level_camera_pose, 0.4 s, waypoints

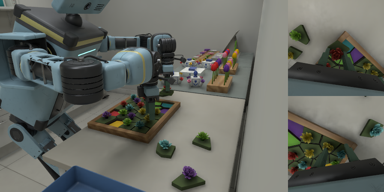R 10 351 741, 0 100 0, 19 0 -98, 53. L 104 332 1003, 0 100 0, 0 0 -100, 40. Base. Camera 432, -1 35 94, 100 4 0
R503588435500600500519500402053 L526583501500600500500500400040 B500500500

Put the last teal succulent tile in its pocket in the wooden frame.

R509588414 L499583487500600500438500422038
